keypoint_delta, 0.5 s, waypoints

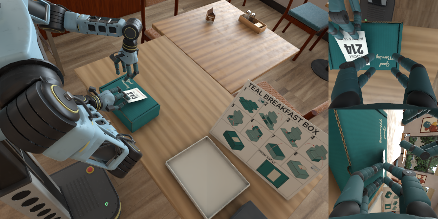R -85 773 625, 67 43 61, 32 -90 29, 0, tips 18 -6 130, 19 6 130, -19 7 130, -19 -5 130. L -92 742 735, -14 98 -12, -68 0 73, 35, tips 19 26 131, 19 -25 131, -19 -26 131, -19 26 131. Base. Camera 899, 9 80 59, 99 -11 0

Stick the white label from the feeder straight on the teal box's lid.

R511483507471548478477553484t500504498i500491496m500492496r500508496 L567538447477493484482492477t500500500i500500500m500500500r500500500 B500500500
